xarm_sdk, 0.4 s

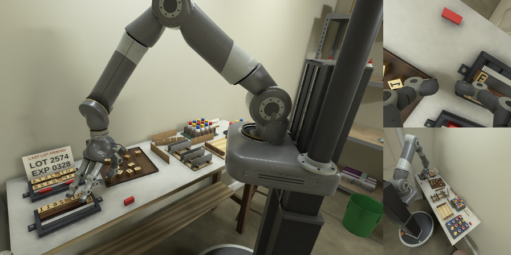R 595 84 61, -5 8 -100, 22 97 6, 25, tips 0 -25 158, 30 124 157, 0 23 160, -30 122 159. Base. Camera 186 667 571, 15 -91 -39, -98 -18 6
arm.set_servo_cartesian([594.9, 83.9, 60.7, 176.3, -3.5, 167.6])
arm.set_gripper_position(137)
arm.move_thumb(0.0, -25.3, 157.8)
arm.move_index(30.3, 124.1, 157.1)
arm.move_middle(0.0, 22.5, 160.3)
arm.move_ring(-30.3, 122.0, 159.5)
base.move(0.0, 0.0, 0.0)

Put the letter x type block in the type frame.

arm.set_servo_cartesian([581.9, 39.0, 61.5, 176.6, -1.9, 127.7])
arm.set_gripper_position(140)
arm.move_thumb(0.0, -25.2, 158.3)
arm.move_index(30.3, 124.4, 156.9)
arm.move_middle(0.0, 21.8, 160.2)
arm.move_ring(-30.3, 126.0, 155.5)
base.move(0.2, 0.0, 0.0)
